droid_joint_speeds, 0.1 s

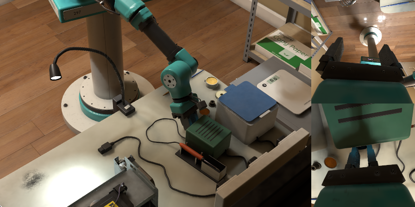R joints -14 84 42 -33 33 9, 914 -6 36, 47 12 -87, 40 -91 9, 22. L joints -7 22 102 -23 60 20, 584 294 349, 0 0 -100, 0 -100 0, 94. Camera 1968 -632 1363, -64 30 -71, 42 91 0

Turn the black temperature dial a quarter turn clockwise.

[0.07, 0.17, -0.66, 1.10, 0.45, -0.82, 0.85, 0.00, 0.00, 0.00, 0.00, 0.00, 0.00, 0.00]
